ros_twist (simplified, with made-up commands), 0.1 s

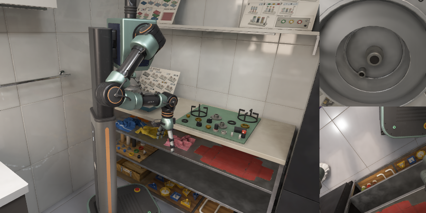R 152 -275 868, 1 0 -100, 0 100 0, 126, tips 0 -75 146, 12 74 147, -12 74 147. L 298 714 895, 0 0 -100, -87 50 0, 126, tips 0 87 138, 12 -85 139, -12 -86 139. Base. Camera -348 -1187 1446, 42 84 -34, 90 -43 5

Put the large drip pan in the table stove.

right_twist: {linear: {x: 0.000, y: 0.000, z: 0.000}, angular: {x: 0.00, y: 0.00, z: 0.00}}
right_gripper: {position: 0.126}
right_thumb: {thumb_x: 0.000, thumb_y: 0.000, thumb_z: 0.000}
right_index: {index_x: 0.000, index_y: 0.000, index_z: 0.000}
right_middle: {middle_x: 0.000, middle_y: 0.000, middle_z: 0.000}
left_twist: {linear: {x: -0.003, y: 0.008, z: -0.045}, angular: {x: 0.00, y: 0.00, z: 0.00}}
left_gripper: {position: 0.126}
left_thumb: {thumb_x: 0.000, thumb_y: 0.000, thumb_z: 0.000}
left_index: {index_x: 0.000, index_y: 0.000, index_z: 0.000}
left_middle: {middle_x: 0.000, middle_y: 0.000, middle_z: 0.000}
cmd_vel: {linear: {x: 0.000, y: 0.000}, angular: {z: 0.00}}
